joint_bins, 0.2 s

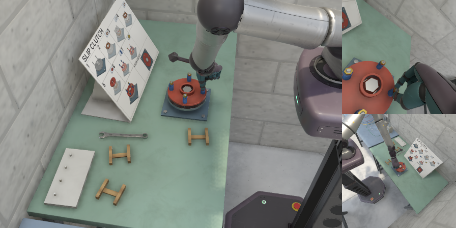R joints -20 72 -37 109 -6 14 110, 414 -196 958, 0 -1 -100, -18 -98 1, 0, tips 14 36 124, 17 57 125, 7 45 62, -10 43 56, -22 42 51. Torso joints 929. Base. Camera 360 815 1875, 12 -68 -73, -99 -17 0

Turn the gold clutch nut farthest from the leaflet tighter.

130 127 129 126 130 134 130 0 128 128 128 128 128 128 128 128 128 128 128 128 128 128 128 128 128 128 128
